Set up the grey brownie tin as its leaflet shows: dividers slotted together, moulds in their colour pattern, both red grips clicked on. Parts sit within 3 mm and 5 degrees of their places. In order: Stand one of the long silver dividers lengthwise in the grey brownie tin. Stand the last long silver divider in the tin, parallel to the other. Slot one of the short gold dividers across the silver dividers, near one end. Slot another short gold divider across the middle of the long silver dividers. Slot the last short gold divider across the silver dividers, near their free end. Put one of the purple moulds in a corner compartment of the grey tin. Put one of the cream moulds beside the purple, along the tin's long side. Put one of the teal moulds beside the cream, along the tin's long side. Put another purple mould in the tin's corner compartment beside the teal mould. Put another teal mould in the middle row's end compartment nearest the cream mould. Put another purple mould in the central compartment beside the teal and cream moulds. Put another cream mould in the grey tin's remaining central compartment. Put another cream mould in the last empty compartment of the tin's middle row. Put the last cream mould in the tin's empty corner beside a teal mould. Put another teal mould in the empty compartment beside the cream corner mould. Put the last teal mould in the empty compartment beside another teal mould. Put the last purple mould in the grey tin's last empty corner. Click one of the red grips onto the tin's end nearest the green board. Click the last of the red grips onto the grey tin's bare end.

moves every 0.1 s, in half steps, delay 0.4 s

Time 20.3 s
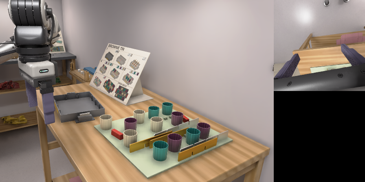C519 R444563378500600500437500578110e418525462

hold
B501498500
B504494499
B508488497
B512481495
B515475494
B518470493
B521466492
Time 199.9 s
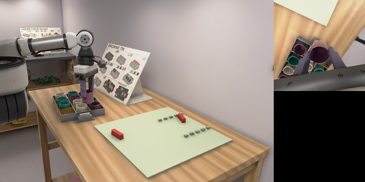C519 R444589484500600500467500406048e360545456

R469532508
R490522503
hold
hold
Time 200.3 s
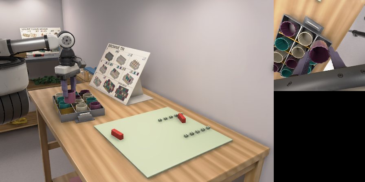C519 R426593488501600500468500405048e348547445

hold
R500516500
R500532500502502502500
R500544500
R500546500
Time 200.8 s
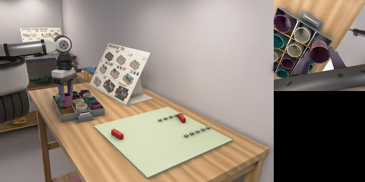C519 R425595489500600500468500405048e348548444

R500546500
R500540500
R500528500
R500520498500500500511
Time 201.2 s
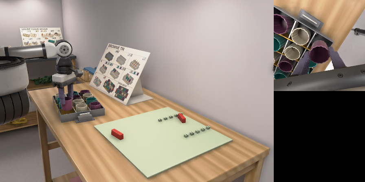C519 R425602489499600501467501406048e347552445

R500510498
hold
R500502500
hold
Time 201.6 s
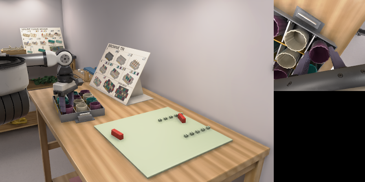C519 R425610489499600501467501406048e347555445

hold
R500500500
hold
hold
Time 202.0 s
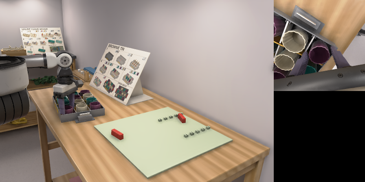C519 R425611489499600501467500406059e347555445

R500480500
R504458498500498500500
R522442485500488500500
R543442473500478500503
R560462461500470500500
R567484454500464498500
R569496451500462498500
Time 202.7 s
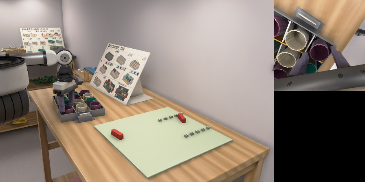C519 R426605488499600501469501405059e348551445

R571498451500462500500
R571500451500464500500
R571500451498464498503
R571500451498462498500
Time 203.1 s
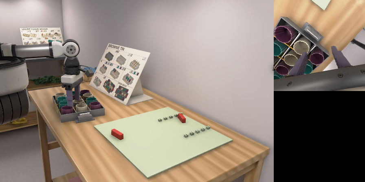C519 R439598480500600501491501400062e355545451

R571500451500462500500
R571500451500462500500
R569500451500462498503
R571500453500462498500
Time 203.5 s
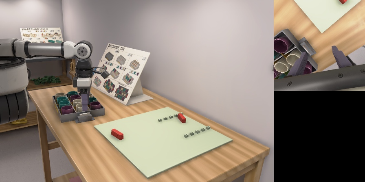C519 R454598469500600500518500402065e366540459

R569502451500464498500
R569506453500464500500
R561514456500466500500
R545520470500476498500
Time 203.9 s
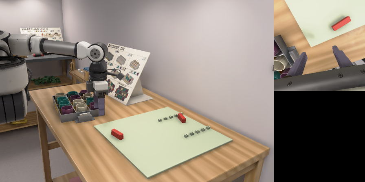C519 R469598459500600501545501411068e381534466

R524524485500488498500
R509516493
R504506498500498500500
hold
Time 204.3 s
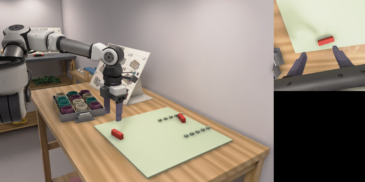C519 R482600449500600501566501425068e397531470

hold
R498516498
R498534496
R498548496
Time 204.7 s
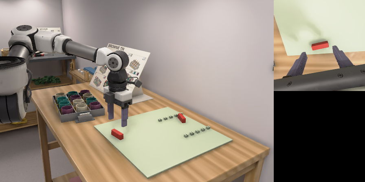C519 R485603448500600500569500427068e399531471

R500550496
R500542498
R498530500500500500479
R500518500
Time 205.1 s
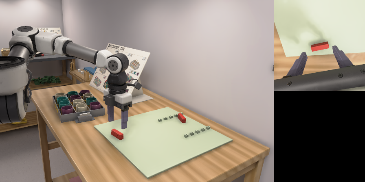C519 R484608448500600500569500427068e399534471

R500508500
hold
hold
hold
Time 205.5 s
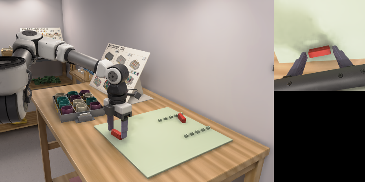C519 R484616447500600500569500427068e400537473

hold
hold
R500478500
R500456500
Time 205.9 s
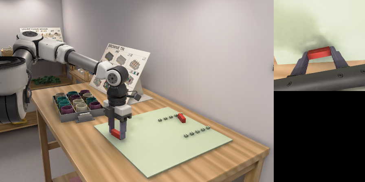C519 R484616447500600500569500427056e400537473

R500438500
R498430502500498500500
R489434511500488500500e473492491
R477446523498476500500e461520497
R466470532498468500500e453520494
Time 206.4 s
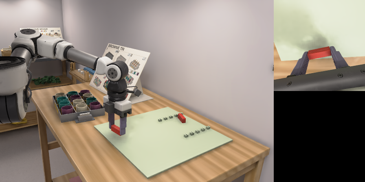C519 R484608447500600501569500427056e399533471

R460488537500464500500
R458496539500462502500
R458498539500462502500
R460500539500462500500
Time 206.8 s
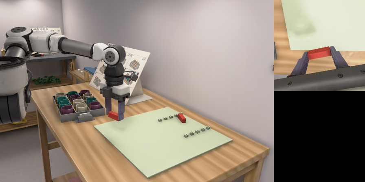C519 R480597452501600500579499438056e391534469

R460502537502462500500
R458500537500462500500
R458500539500462500500
R460500539500462502500
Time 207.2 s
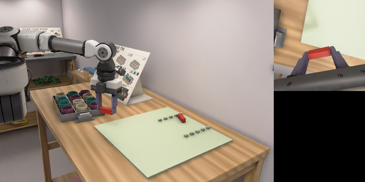C519 R471597460500600500593500462056e381533465

R460500537500462502500
R460500537500462500500
R458500539502462500500
R458500539502462500500
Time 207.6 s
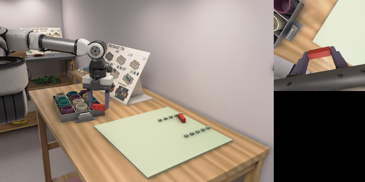C519 R462597468500600500599500490056e373531460

R460502537500462500500
R460508537500462500500e478506485
R462514535500466500500
R473524525500474500500
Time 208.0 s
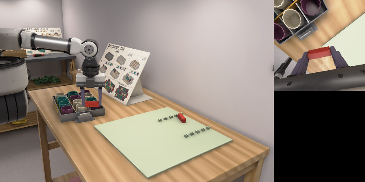C519 R454597476500600501598500518056e366530456

R484528514500484502500
R493520507
hold
hold
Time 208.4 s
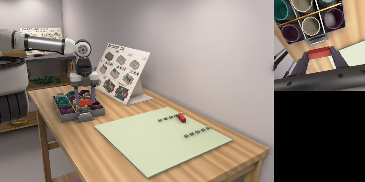C519 R446600483500600500591500542056e362532453

hold
R500502500502500498500
R500508500503500496500
R498512498503500494500
R500512498503500494500
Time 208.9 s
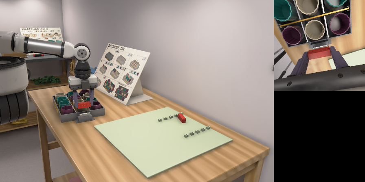C519 R445602484499600500590500544056e362532453

R500510498503500494500
R500510500503500494500
R500512500503500494500
R498512498503500494500
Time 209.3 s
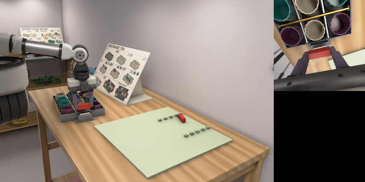C519 R445604484503600503590496544056e359534452

R498510498503500494500
R500510498503500494500
R500510498503500496500
R500512500
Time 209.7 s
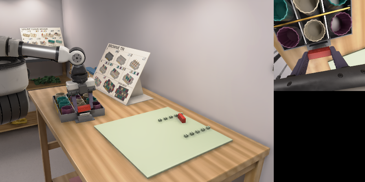C519 R445607484508600505589491544056e356536450

R500510502
R504506503
R506504503498500502500
R506506501497500508500
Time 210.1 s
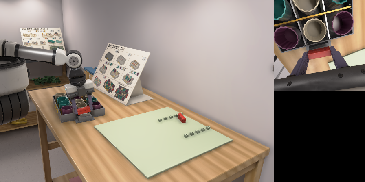C519 R445609483511599507589487544056e354538449

R502508502494500515500
R500510500492500515500
R498512500494500513500
R498512498
